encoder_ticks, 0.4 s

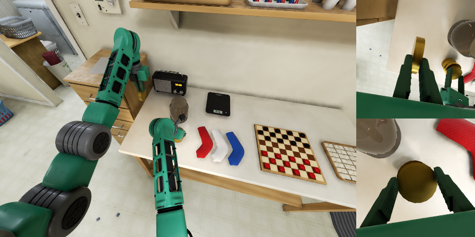R joints -51 44 19 29 135 80 21, 536 297 80, 53 10 -84, 20 -98 0, 66. L joints 31 30 63 21 118 150 -61, 515 545 244, 0 0 -100, 53 -85 0, 14. Torso joints 422. Base. Camera 255 50 697, 45 40 -80, 67 -74 0
1466,2551,2264,2375,3589,2956,2288,66,2400,2388,2762,2288,3392,3754,1359,14,422,0,0,2048

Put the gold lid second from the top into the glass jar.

1483,2542,2339,2401,3595,3073,2220,57,2400,2389,2761,2288,3392,3754,1360,0,422,0,0,2048
